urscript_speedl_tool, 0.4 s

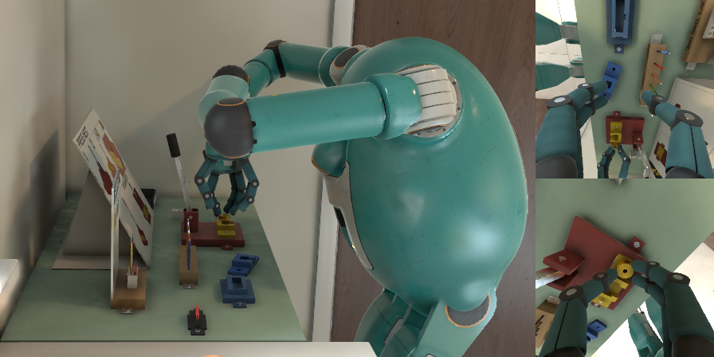R -77 507 1879, 0 100 1, 74 -1 67, 19, tips 0 -19 146, 12 17 147, -12 18 146. L -61 416 1595, 0 100 1, -99 0 -13, 47, tips 0 33 145, 12 -32 147, -12 -32 147. Base. Camera 566, 1 22 97, 100 -5 0

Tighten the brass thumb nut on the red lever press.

speedl(in_tool([0.000, 0.000, 0.009, 0.00, -0.01, 0.66]), a=5) # right
rq_move(255) # right
set_thumb([0.000, 0.011, 0.000]) # right
set_index([0.000, -0.014, 0.000]) # right
set_middle([0.000, -0.012, 0.000]) # right
speedl(in_tool([0.000, 0.000, 0.000, 0.00, 0.00, 0.00]), a=5) # left
rq_move(159) # left
set_thumb([0.000, 0.000, 0.000]) # left
set_index([0.000, 0.000, 0.000]) # left
set_middle([0.000, 0.000, 0.000]) # left
set_base([0.000, 0.000, 0.000])
